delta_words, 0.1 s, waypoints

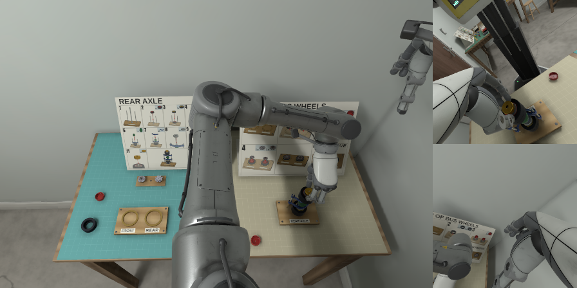R 373 355 411, 0 100 0, 40 0 92, 104, tips 9 -10 133, 25 112 135, 7 113 135, -11 113 131. L 289 736 369, -1 100 1, -2 -1 100, 25, tips 15 -30 134, 26 -73 135, 7 -71 135, -11 -47 60. Base. Camera 908, -1 80 60, 100 1 0

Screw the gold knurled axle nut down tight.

R up 1 near 1 tipaway 0 L left 1 up 1 away 1 ccw 17 tipright 1 open 2t500501500i500498500m500499500r500500500 B500500500
